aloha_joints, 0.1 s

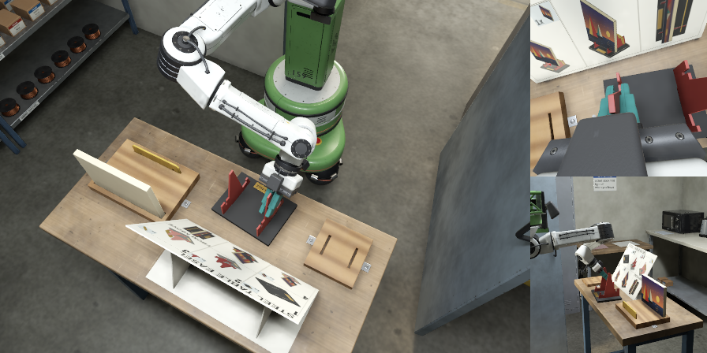R joints 11 97 -112 106 -129 80 -66, 816 224 101, 64 -10 -76, -16 -99 0, 10. Torso joints 452. Base. Camera 1237 434 1090, -45 -23 -87, -43 90 -1
[0.200, 1.699, -1.948, 1.853, -2.251, 1.405, -1.157, 0.11, 0.452, 0.000, 0.000, 0.000]

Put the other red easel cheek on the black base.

[0.201, 1.700, -1.947, 1.854, -2.250, 1.404, -1.157, 0.31, 0.452, 0.000, 0.000, 0.000]
